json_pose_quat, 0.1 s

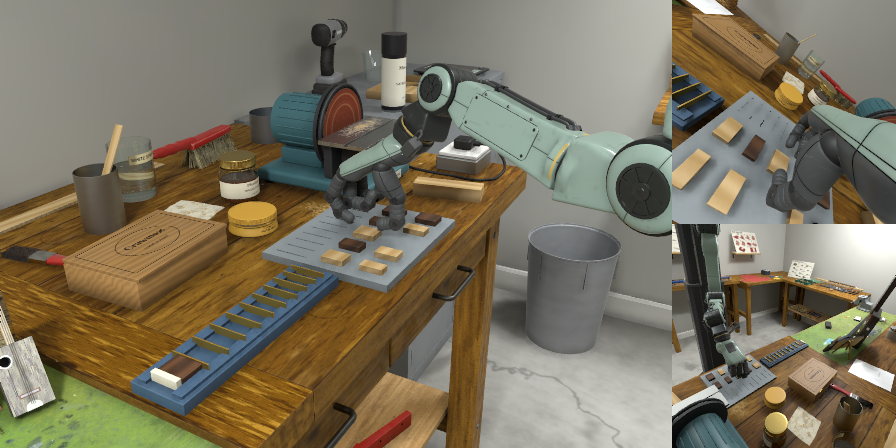R 654 -163 28, 0 0 -100, 100 6 0, 24, tips 22 26 129, 22 87 131, 8 53 89, -13 48 79. Base. Camera 151 649 463, 52 -75 -41, -83 -56 -2
{"arm": {"position": [0.654, -0.163, 0.028], "rotation": [0.001, -0.687, -0.727, 0.000], "gripper": 0.024, "thumb": [0.022, 0.026, 0.129], "index": [0.022, 0.087, 0.131], "middle": [0.008, 0.053, 0.089], "ring": [-0.013, 0.048, 0.079]}, "base": [0.000, 0.000, 0.000]}

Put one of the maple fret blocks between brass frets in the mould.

{"arm": {"position": [0.654, -0.162, 0.026], "gripper": 0.025, "middle": [0.008, 0.053, 0.090], "ring": [-0.013, 0.049, 0.079]}}
